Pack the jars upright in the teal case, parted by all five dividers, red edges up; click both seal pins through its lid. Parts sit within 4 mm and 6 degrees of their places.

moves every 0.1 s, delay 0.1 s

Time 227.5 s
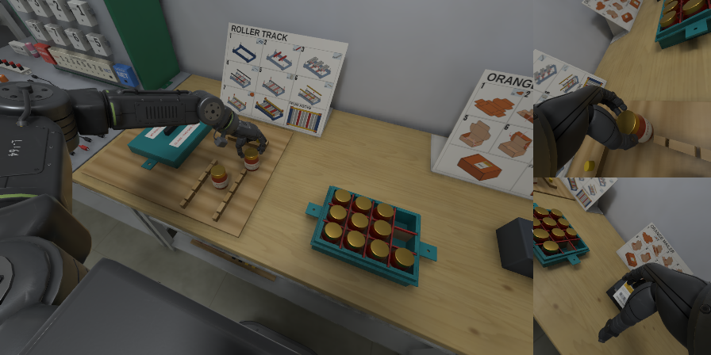C551 R629585258500600500516500599081t513490603i518589604m503590605r489590602l476588586e605523165 L493627372500600500407500464041t513488604i520433606m505435605r491466555l482467550e416557322 E523552

Lt500496500i500506500m500499500
Lt500501500i500506500m500499500
L499500499t500496499i499503499m500502499
Lt501487498i499506499m500507499r500500499l500500499
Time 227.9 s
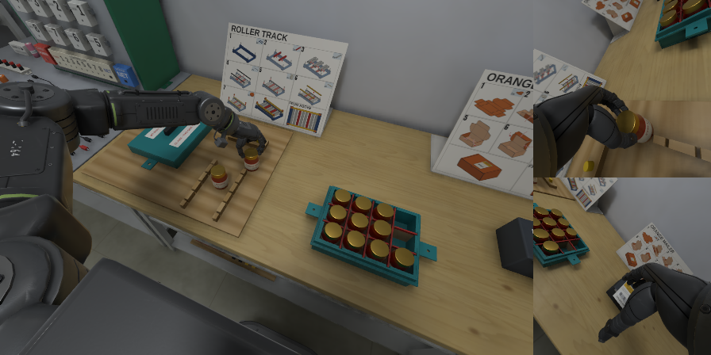C551 R629585258500600500516500599081t513490603i518589604m503590605r489590602l476588586e605523166 L493627372500600500407500464037t512486605i521438606m505436605r491466555l482467550e416557322 E523552

L499498499t502482497i499506498m500508498r500500498l500500498
L499488499t501486498m500506499l501500498
L500475499t501485497i499507498m500507498r500500498l501500498
L500456499r500500498l501500498e494481498
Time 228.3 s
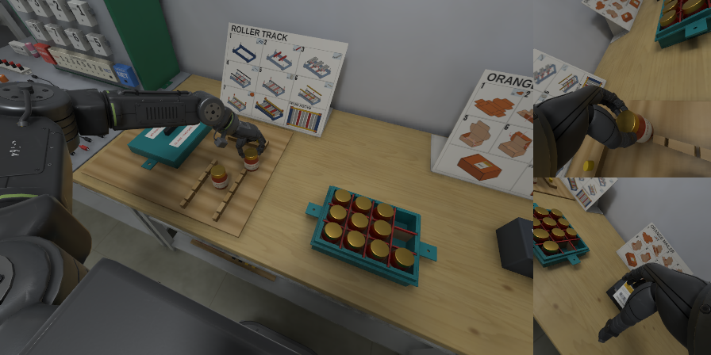C551 R629585258500600500516500599081t513490603i518589604m503590605r489590602l476588586e606523165 L493627372500600500407500464034t513485604i520438605m505438605r491466553l482467548e416557322 E523552

L503443497t501485497i499508499r500500498
L515442488t501483496i499509498m499508497r500500498l500500498
L530450477t501481495i499510498m499509497r500500498l500500498
L545467466t502479495i499511498m500510497r500500498
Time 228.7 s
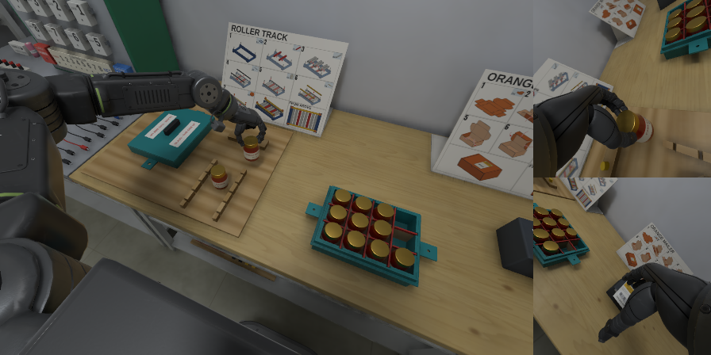C551 R629585258500600500516500599081t513490603i518589604m503590605r489590602l476588586e605523165 L494613372500600501407501464034t513485604i520438605m505438605r492466551l483467546e414550321 E523552

L555482459i499510498r500499498l500499498
L560492456r500499498e532489517
L563496454e539489519
L563498453
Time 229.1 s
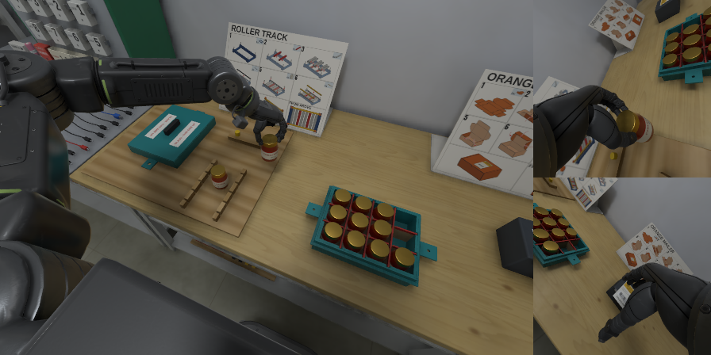C551 R629585258500600500516500599081t513490603i518589604m503590605r489590602l476588586e605523165 L509605361500600500407500464034t513485604i520439605m506438605r492465549l482466544e420546324 E523552

L564499453r500499499l500499499
L563499453
L563499453e557496515
L563499453
